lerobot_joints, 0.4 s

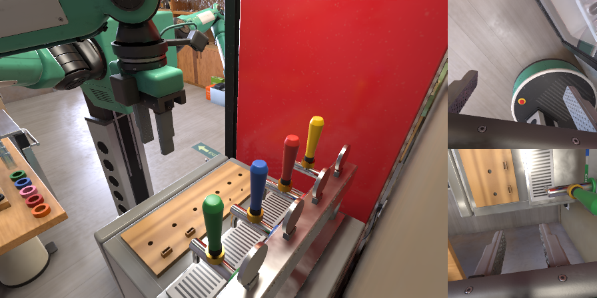R joints 126 65 -110 105 -72 100 141, 520 -394 1223, -1 0 -100, 98 -22 -1, 43. L joints 40 100 -92 130 -123 46 -109, 245 481 832, 1 -1 -100, 48 -88 1, 110. Torso joints 703. Base. Camera 780 -648 1431, -39 74 -55, 88 47 -1
{"right_j1.pos": 126.3, "right_j2.pos": 65.4, "right_j3.pos": -109.8, "right_j4.pos": 105.1, "right_j5.pos": -72.2, "right_j6.pos": 99.7, "right_j7.pos": 141.1, "right_grip.pos": 39, "left_j1.pos": 39.5, "left_j2.pos": 100.3, "left_j3.pos": -91.6, "left_j4.pos": 129.8, "left_j5.pos": -122.6, "left_j6.pos": 46.2, "left_j7.pos": -108.6, "left_grip.pos": 100, "t1.pos": 702.8, "forward.pos": 0.0, "left.pos": 0.0, "turn_left.pos": 0.0}

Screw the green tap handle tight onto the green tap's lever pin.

{"done": true}
